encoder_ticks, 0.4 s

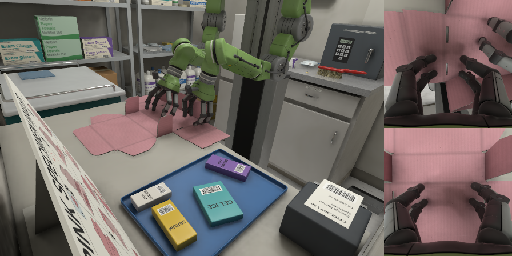R joints -29 -12 31 87 138 96 -93, 509 -21 907, 48 2 -88, 4 -100 0, 90, tips 18 -53 147, 18 53 147, -18 53 147, -18 -53 147. L joints -7 -20 36 94 147 124 -122, 438 112 910, 16 -19 -97, 3 -98 20, 45, tips 18 30 146, 18 -31 147, -18 -30 147, -18 32 147. Torso joints 803. Base. Camera 968 709 1279, -59 -67 -46, -77 64 5
1720,1909,2401,3038,3623,3143,985,90,18,-53,147,18,53,147,-18,53,147,-18,-53,147,1972,1822,2460,3119,3717,3463,663,45,18,30,146,18,-31,147,-18,-30,147,-18,32,147,803,0,0,2048

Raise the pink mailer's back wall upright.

1722,1911,2382,3025,3639,3114,1002,90,18,-53,146,18,53,147,-18,49,149,-18,-56,147,1967,2017,2508,2879,3577,3612,556,39,18,26,146,18,-26,147,-18,-24,147,-18,26,147,802,0,0,2048
